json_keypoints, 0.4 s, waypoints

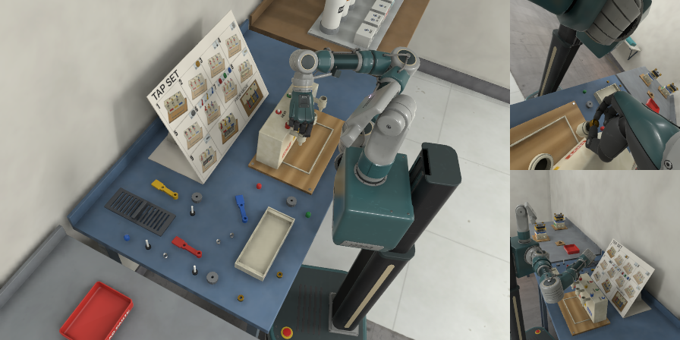R 202 -296 980, -1 0 -100, -18 98 0, 5, tips 18 32 106, 19 60 108, 6 45 64, -10 42 57, -22 42 52. Base. Camera 304 675 2042, 2 -60 -80, -99 -13 7
{"arm": {"points": [202.9, -296.5, 1099.7, 203.9, -308.4, 979.6, 199.5, -284.1, 979.7], "thumb": [18.2, 32.5, 106.2], "index": [18.7, 59.7, 108.4], "middle": [6.4, 44.6, 63.9], "ring": [-10.0, 42.1, 57.4], "little": [-21.7, 41.7, 52.0]}, "base": [0.0, 0.0, 0.000]}

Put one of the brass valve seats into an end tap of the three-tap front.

{"arm": {"points": [205.3, -296.3, 1099.3, 206.0, -305.8, 979.2, 202.4, -286.1, 979.3], "thumb": [17.7, 33.2, 104.9], "index": [19.2, 54.9, 106.4], "middle": [6.4, 44.7, 63.9], "ring": [-10.1, 42.3, 57.4], "little": [-21.4, 41.7, 51.9]}, "base": [-0.1, 0.9, 0.000]}
